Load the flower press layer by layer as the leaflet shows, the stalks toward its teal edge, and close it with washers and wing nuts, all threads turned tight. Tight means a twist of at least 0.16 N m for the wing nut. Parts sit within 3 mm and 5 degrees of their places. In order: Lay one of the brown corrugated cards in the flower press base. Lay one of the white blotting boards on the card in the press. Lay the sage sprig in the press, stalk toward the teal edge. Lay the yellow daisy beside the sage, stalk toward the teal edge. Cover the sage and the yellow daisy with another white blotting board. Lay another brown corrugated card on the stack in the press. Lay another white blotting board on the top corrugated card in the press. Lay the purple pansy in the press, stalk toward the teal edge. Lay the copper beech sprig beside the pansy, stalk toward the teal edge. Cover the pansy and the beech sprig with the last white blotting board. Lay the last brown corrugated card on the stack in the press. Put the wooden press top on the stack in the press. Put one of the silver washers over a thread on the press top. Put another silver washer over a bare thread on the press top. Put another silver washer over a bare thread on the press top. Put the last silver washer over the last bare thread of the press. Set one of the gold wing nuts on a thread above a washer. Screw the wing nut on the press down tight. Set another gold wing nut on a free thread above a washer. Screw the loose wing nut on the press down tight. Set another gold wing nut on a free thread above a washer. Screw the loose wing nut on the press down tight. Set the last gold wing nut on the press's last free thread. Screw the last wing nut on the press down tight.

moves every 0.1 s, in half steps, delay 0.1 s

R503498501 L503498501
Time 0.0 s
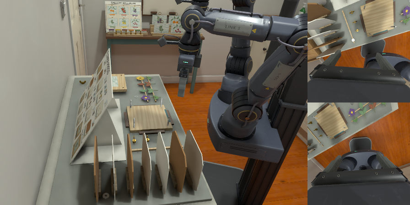C532 R549580511500600500521500598110e608538559 L532599438500600500521500598110e609543423

R503494501 L503494501
R503482501e500482500 L503480501e500482500
R503464501e500464500 L503464501e500464500
R503450501e500454500 L503450501e500454500
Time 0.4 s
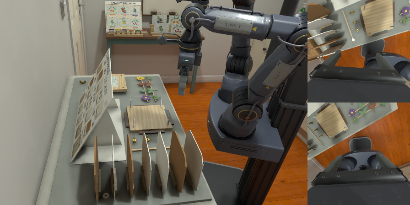C532 R549578511500600500521500598110e608537559 L532596438500600500521500598110e609542423

R503448501e499456498 L503448501e500456500
R503450501e499458498 L501448502e500458500
R503452501e500456500 L501452502e500456500
R503458501e500458500 L503458501e500458500
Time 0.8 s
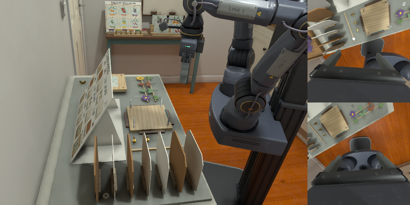C532 R549567511500600500521500598110e608527559 L532586438500600500521500598110e609532422

R501466502e501458502 L503466501e502458499
R501480502e501466504 L503480501e502468499
R503494501
hold
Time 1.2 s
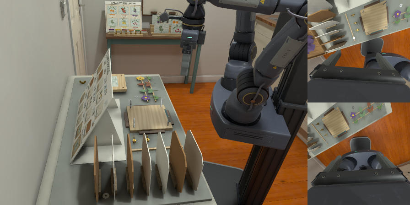C532 R549561511500600500521500598110e608519559 L532580438500600500521500598110e609524422

hold
hold
hold
B501501506
B503504518
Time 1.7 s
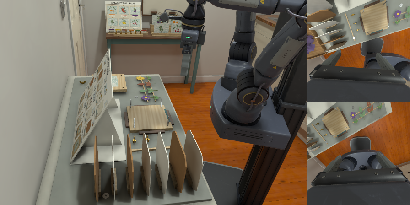C532 R549561511500600500521500598110e608519559 L532580438500600500521500598110e609524422

L502498499 B505509535
B507512549
B509515561
B510517567
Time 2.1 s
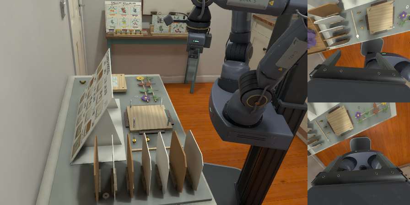C532 R546561502500600500512500599110e600519555 L536580427500600500512500599110e613524419

B510518571
B509517569
B509515562
B508513553
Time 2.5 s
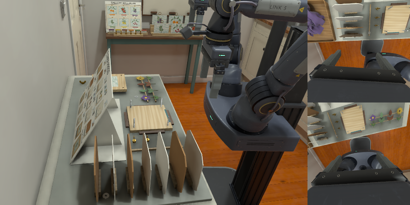C532 R541561479500600500492500600110e585519542 L546580404500600500492500600110e624524412

B506510540
B503506524
hold
hold
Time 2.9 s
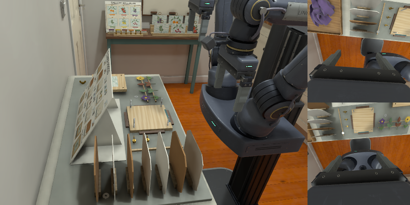C532 R541561465500600500480500598110e576519533 L555580391500600500480500598110e632524408

hold
hold
hold
hold
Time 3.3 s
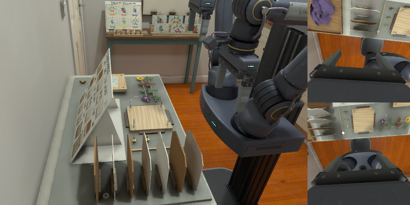C532 R541561466500600500480500598110e576519533 L556580391500600500480500598110e632524408

hold
R494510513500500500460 L497506503500510500460
R484524527500500500460 L490516501500524500460
R468544547500500500460 L478530504500544500460
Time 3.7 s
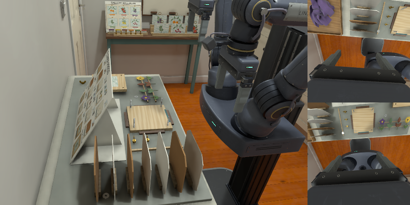C532 R540563467500600500480500598110e576519534 L555581391500600500485500599110e632524408

R455560565 L469542503500560500500
R445572579 L465550504498570501460
R444576581500502500460 L463550503499572503460
R443580584500502500460 L463554503501576502460
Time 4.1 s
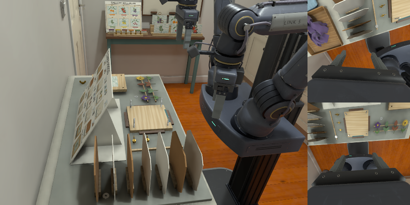C532 R530576480500600500480500598077e577519542 L548590392500600500528500596072e626523406

R444578581501500502460 L462554501500576500460
R442576582501500502464 L462552501498576501500
R442578582 L463552503499578503500
R444576581 L465552502501576502500
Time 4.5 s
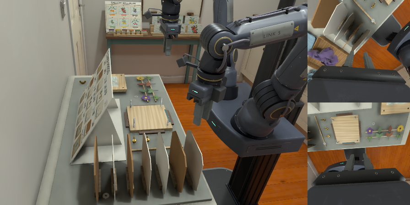C532 R518593497500600500481500598020e576520547 L540602392500600500575500566030e615523404

R444578581 L466550501500572500500
R444578581 L473540501498558501500
R445580583 L479530501499544503500
R446576581499502503500 L490514501501524502500
